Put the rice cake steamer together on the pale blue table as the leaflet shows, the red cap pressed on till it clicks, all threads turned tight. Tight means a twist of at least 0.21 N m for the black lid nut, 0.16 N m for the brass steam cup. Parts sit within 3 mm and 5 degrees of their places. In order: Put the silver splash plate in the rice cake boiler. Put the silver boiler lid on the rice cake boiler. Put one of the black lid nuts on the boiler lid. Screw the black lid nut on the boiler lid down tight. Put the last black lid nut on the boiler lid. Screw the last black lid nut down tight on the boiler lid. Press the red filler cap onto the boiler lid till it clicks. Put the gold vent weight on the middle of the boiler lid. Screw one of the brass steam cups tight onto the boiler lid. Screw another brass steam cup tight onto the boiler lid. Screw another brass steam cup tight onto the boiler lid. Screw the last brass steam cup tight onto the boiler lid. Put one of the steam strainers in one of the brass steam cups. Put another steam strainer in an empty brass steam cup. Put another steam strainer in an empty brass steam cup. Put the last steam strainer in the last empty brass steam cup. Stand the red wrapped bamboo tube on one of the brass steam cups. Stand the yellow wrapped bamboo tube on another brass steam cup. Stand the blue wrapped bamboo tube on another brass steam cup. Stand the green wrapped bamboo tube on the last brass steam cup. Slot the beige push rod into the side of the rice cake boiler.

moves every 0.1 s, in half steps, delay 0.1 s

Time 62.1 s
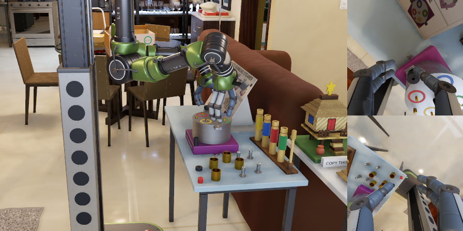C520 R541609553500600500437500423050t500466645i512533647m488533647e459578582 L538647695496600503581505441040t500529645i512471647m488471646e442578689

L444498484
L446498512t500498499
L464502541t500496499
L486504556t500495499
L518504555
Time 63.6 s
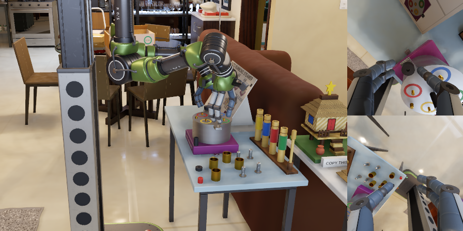C520 R540609552500600500436500423050t500466645i512533647m488533647e459578582 L538647690495600504580506441045t500534646i512471647m488471646e441578689

hold
hold
L479498493
L457498488
L444498498
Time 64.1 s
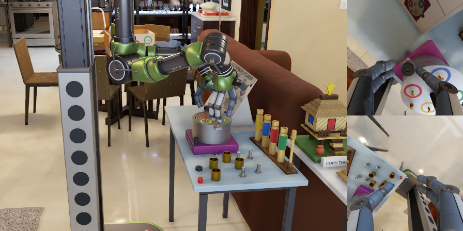C520 R541609553500600500437500423050t500466645i512533647m488533647e459578582 L537647690495600503580506441042t500531646i512471647m488471646e439577689

L443500516t500499499
L460502541t500498499
L482504556t500495499
L516502557
L546500545
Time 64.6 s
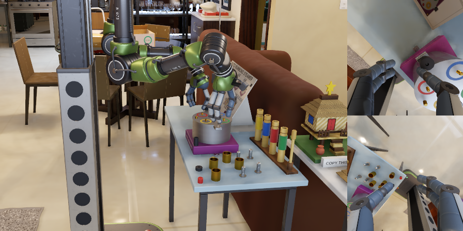C520 R540609552500600500437500423050t500466645i512533647m488533647e459578582 L528647694495600503580505440040t500528645i512471647m488471646e434577687

L558500517
L559500486t500505501
L541500458t500508501
L519498442t500511502
L503498450t500510502
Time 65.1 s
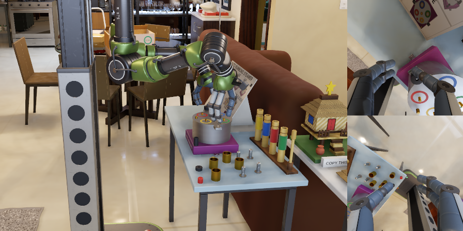C520 R541609553500600500437500423050t500466645i512533647m488533647e459578582 L538647696496600503581505441037t500526644i512471647m488471646e442578689

Lt500506501
Lt500501500
L498498500t500498500
Lt500497500
hold
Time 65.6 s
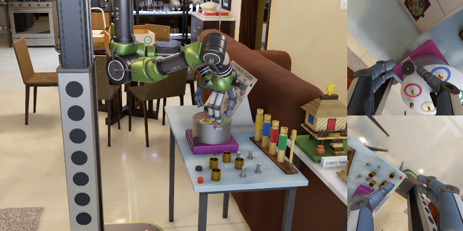C520 R540609552500600500436500423050t500466645i512533647m488533647e459578582 L538647690495600504580506441044t500533646i512471647m488471646e442578689

hold
L479498491
L457498488
L444500498
L443500516
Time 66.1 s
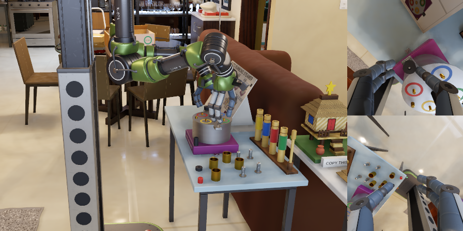C520 R541609553500600500437500423050t500466645i512533647m488533647e459578582 L535647689495600503580506441043t500531646i512471647m488471646e437577689

L460502539t500498499
L482504556t500495499
L516504557
L543502549t500497500
L551502524t500502501
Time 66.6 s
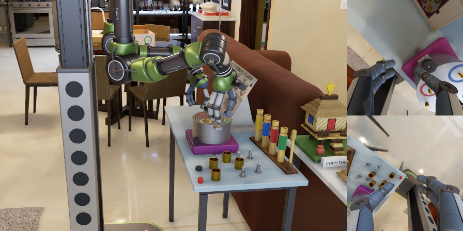C520 R540609552500600500437500423050t500466645i512533647m488533647e459578582 L529647696496600503580505440038t500526644i512471647m488471646e434577687

L546502503t500506501
L533500485t500508501
L524498475t500509502
L513496470t500508502
L505496468t500506501
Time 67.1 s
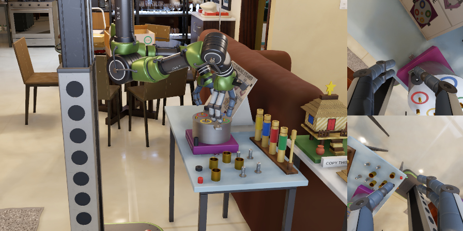C520 R541609553500600500437500423050t500466645i512533647m488533647e459578582 L537647697495600503580506441039t500528645i512471647m488471646e442578689

L496496469
L490498472
L485498476
L483498479500500500500t500497500
L476500484
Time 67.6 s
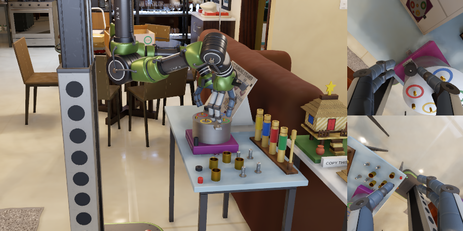C520 R541609553500600500437500423050t500466645i512533647m488533647e459578582 L537647691495600504580506441045t500534646i512471647m488471646e441578689

L473500490t500496499
L470500498
L469498504
L470500512t500497500
L475500521t500496500
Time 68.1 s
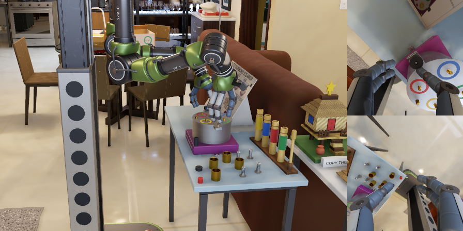C520 R541609553500600500437500423050t500466645i512533647m488533647e459578582 L532647689495600503580506441044t500532645i512471647m488471646e435577689

L480500527
L487502530
L495502534t500498500
L507502535
L515502533
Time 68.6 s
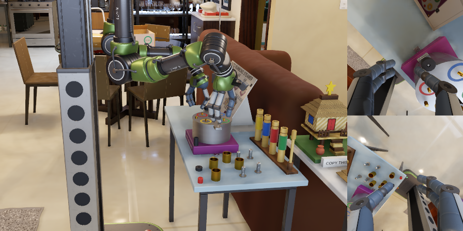C520 R541609552500600500437500423050t500466645i512533647m488533647e459578582 L528647694495600503580506440039t500528645i512471647m488471646e433576687

L524500528t500502500
L530500519t500504500
L533500509t500505501
L533500499t500507501
L530500490t500507501
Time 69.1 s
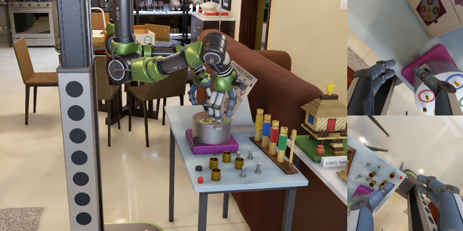C520 R541609553500600500437500423050t500466645i512533647m488533647e459578582 L532647699495600503580506441037t500525645i512471647m488471646e438577687

L527498482t500508501
L522498475t500509501
L515498470t500508501
L507496467t500507501
L499496464t500505501
